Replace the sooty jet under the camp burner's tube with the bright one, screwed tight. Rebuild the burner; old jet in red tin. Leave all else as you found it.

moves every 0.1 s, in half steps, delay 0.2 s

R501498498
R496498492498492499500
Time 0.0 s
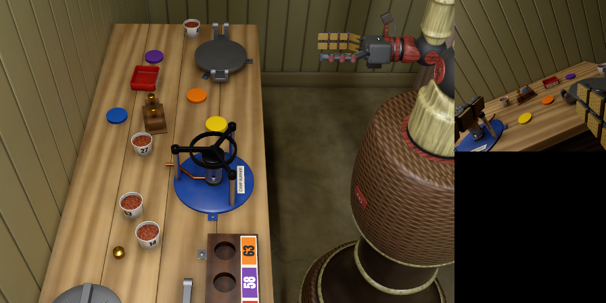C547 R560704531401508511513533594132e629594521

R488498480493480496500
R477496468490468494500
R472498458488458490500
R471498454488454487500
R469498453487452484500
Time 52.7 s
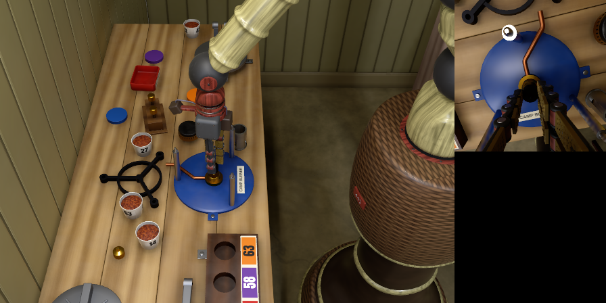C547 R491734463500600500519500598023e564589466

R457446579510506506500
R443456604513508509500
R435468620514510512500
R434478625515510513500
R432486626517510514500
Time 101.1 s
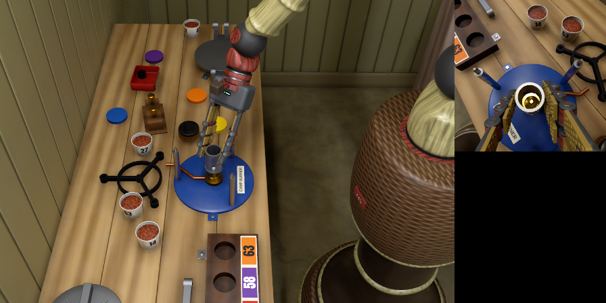C547 R492732464471584454416500554039e577594480

R503514500
R504510501
R503510500
R501506498
R501500498
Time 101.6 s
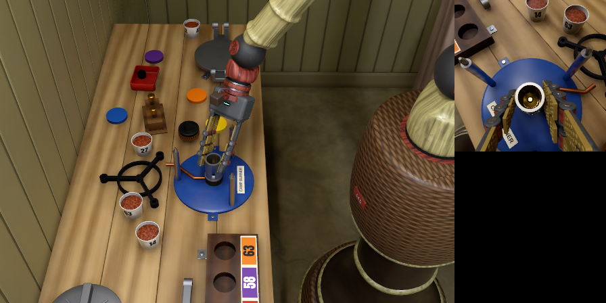C547 R492739464470584455416500555039e575597481

hold
hold
hold
R503496500500498500517
hold
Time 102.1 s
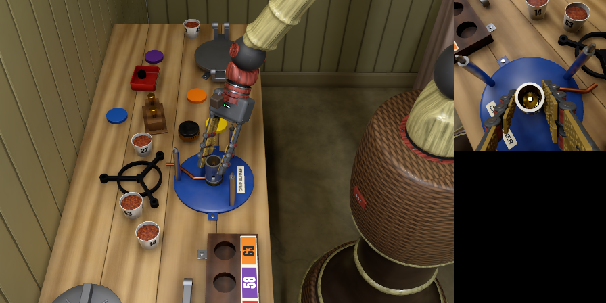C547 R492739464470584455416500555039e575597481

hold
hold
hold
hold
hold
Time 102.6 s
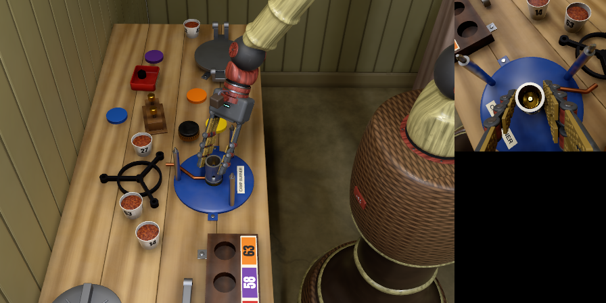C547 R492739464471584454416500554050e575597481

hold
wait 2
R503476500
R502452501500502500531
R495430512501508498500
R491428526503518497500
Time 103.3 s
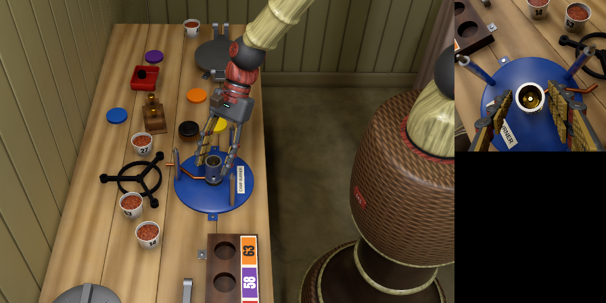C547 R492736464471584454416500554056e577595481

R481438547504530495500
R475456563504540495500
R470472572505546497500
R468484575504548498500
R469494573503548500500
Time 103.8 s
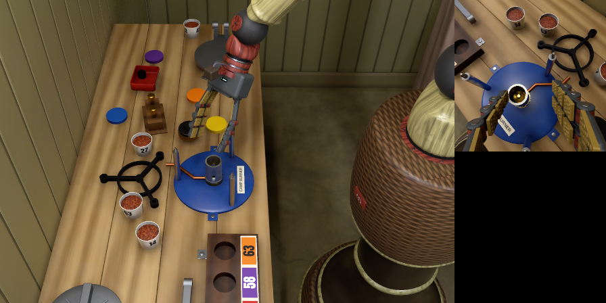C547 R487722477462586466434501575082e583586481

R472500573500548503500
R472508573500548506500
R470518572500546506500
R473536566499542507500
R476552556499536507500
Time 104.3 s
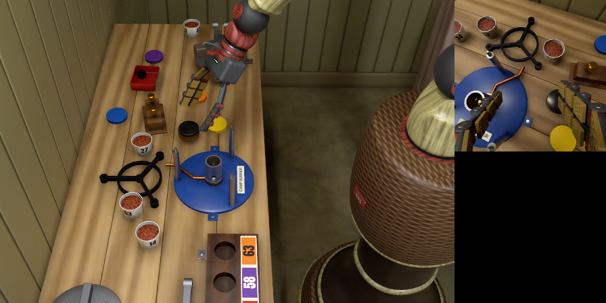C547 R479723495450585484469500595087e582587484

R487558537500524506500
R496550517500514503500
R502530504500506503500
R504510498
hold
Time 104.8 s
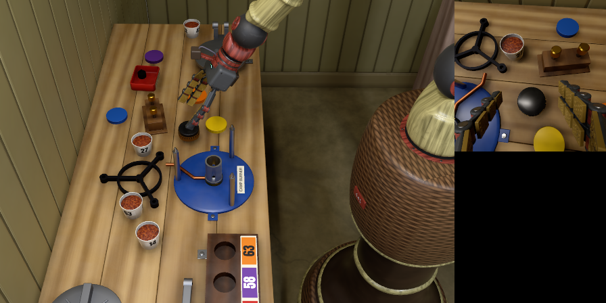C547 R476735504445583493488501599087e578598486

hold
hold
R498518499
R498536499500500500484
R501550498
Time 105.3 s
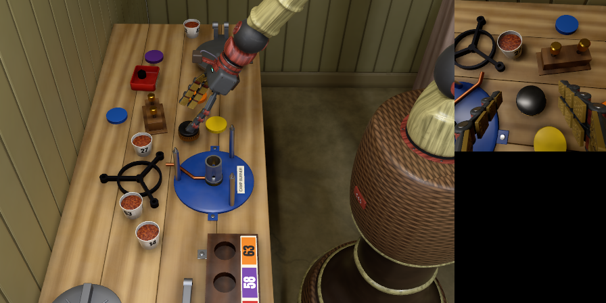C547 R476736504444583493488500599087e578599486

R501544498
R504536498
R504524498502500501500
R504512498
hold
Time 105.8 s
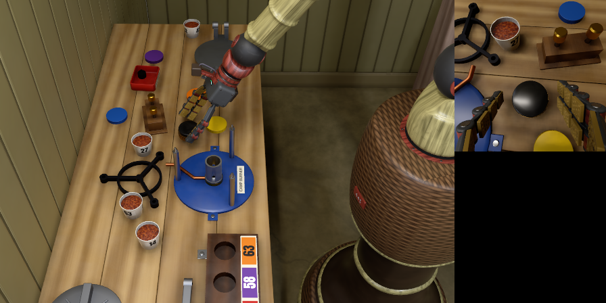C547 R475747504445583493488500599077e576608487

hold
R501496498500500500476
hold
hold
R503496500
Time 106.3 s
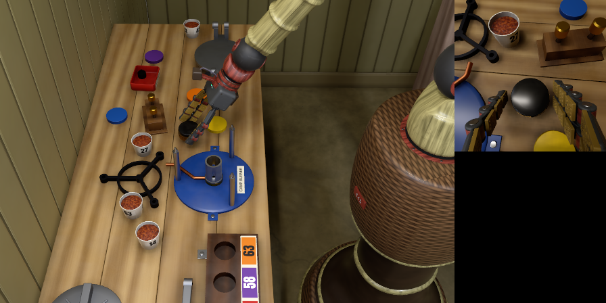C547 R476748504445583493488500599071e576609487

hold
hold
hold
hold
hold
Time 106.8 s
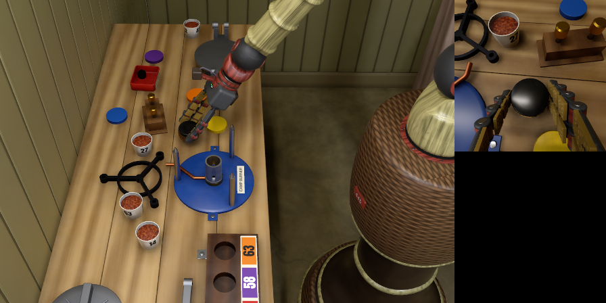C547 R476748504445583493488500599057e576609487

hold
R503470497
R504438495500498500500
R505402488499496502500
R514388478499492502500
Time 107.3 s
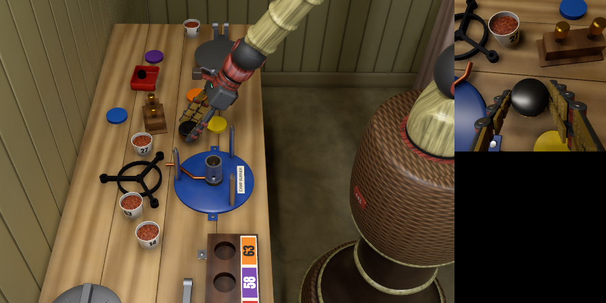C547 R476744504445583493488500599056e577605486

R521388460497484503500
R529400441497476503500e548442480
R538428422495468506500
R544452408495464509500
R549476402494462510500
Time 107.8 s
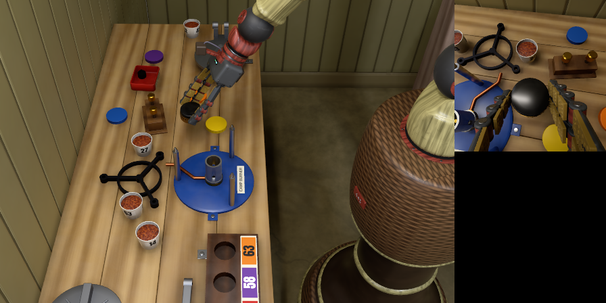C547 R481721492445582483473501596056e589589481

R547490401492462512500
R546506405494462513500
R541518414494466513500
R530528439495476509500
R518530466496488507500
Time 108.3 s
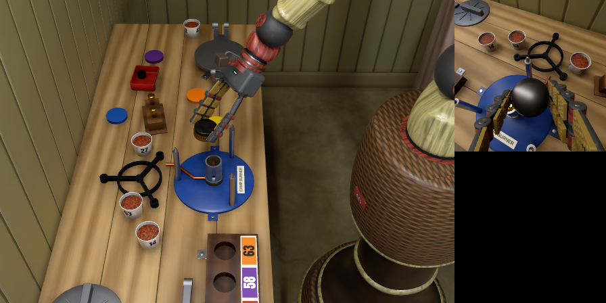C547 R491720471445576465447500584056e598592476

R508518488499494504500
R504504498499498502500
hold
hold
hold
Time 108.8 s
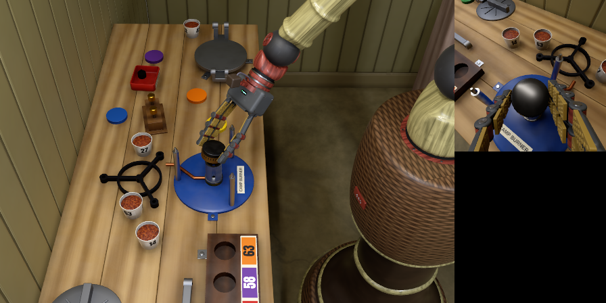C547 R493726465446573459439500580056e597596476

R503506500
R503514500
R503516500
R502508501
R506504502
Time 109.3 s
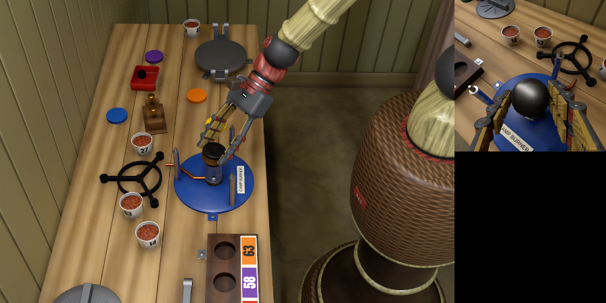C547 R493729464446573459439500580056e596597477

R507502504501500498500
R504500501506500492500
R500502500512500486500
R498506496514500483500
R497506495513500485500
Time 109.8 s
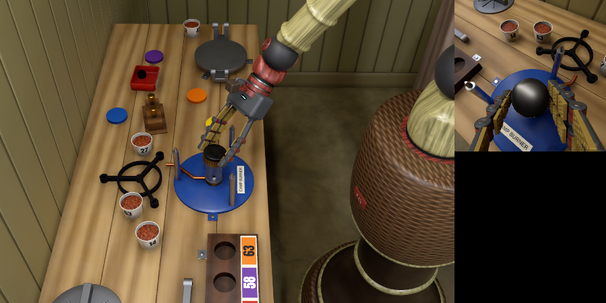C547 R494731465451579463440500580056e593596476

R498502496
hold
R503500500500500500500
hold
hold
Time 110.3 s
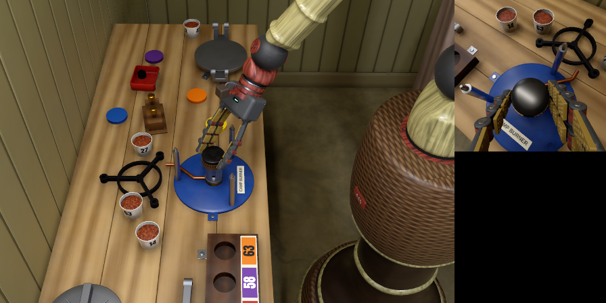C547 R493731464455583466440500580056e589593476

R503502500500500500517
hold
hold
hold
hold
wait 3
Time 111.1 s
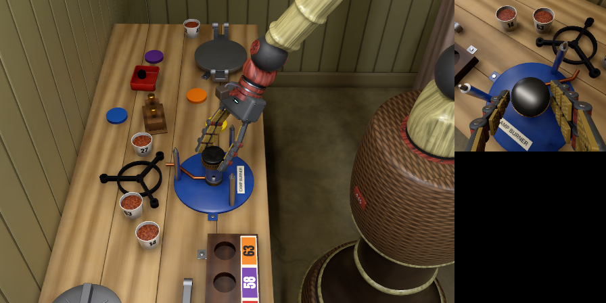C547 R493732464455583466440500580072e589593476

R503484500
R503464500
R492444501503498497540
R476436501508494494540
R449440499512490489540e462470492
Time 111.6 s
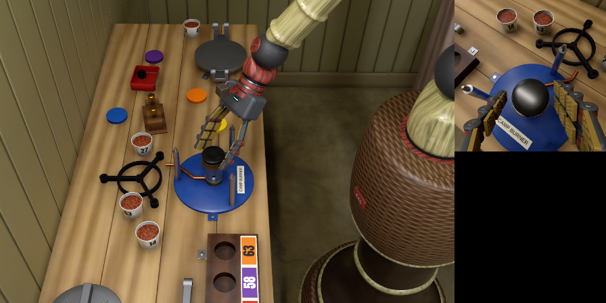C547 R493726464455583467440500580074e591589475

R422456496519486484540
R402470498524482481540
R392486498527478478540
R388498499527478478540
R391512502527478478540
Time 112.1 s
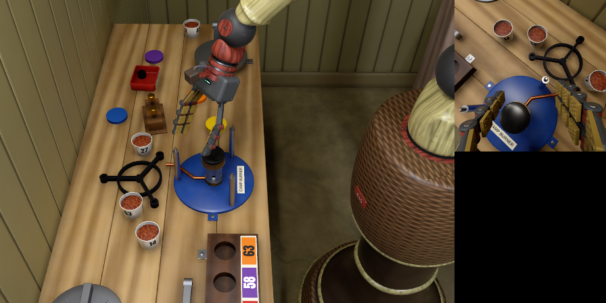C547 R475717464469592475431497572088e573586473

R399530501522480480500
R415550498520482483500
R436568498513486488500
R459580499509490492500
R477582499505494497500
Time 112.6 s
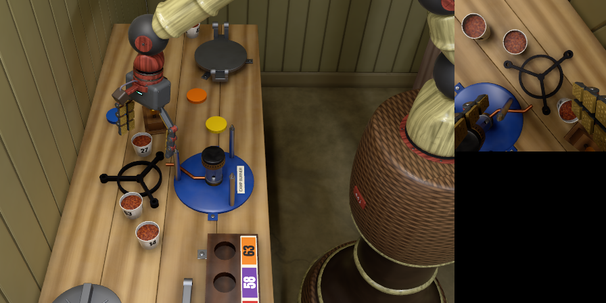C547 R448726464493599490418500557132e545605469

R493572499503498500500
R500552500
R503524500
hold
hold
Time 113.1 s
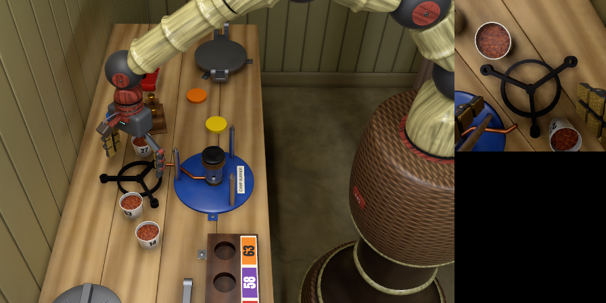C547 R444743464496600493417500555132e537616469

hold
R503514500
R503532500500498500495
R503542500
R503536500
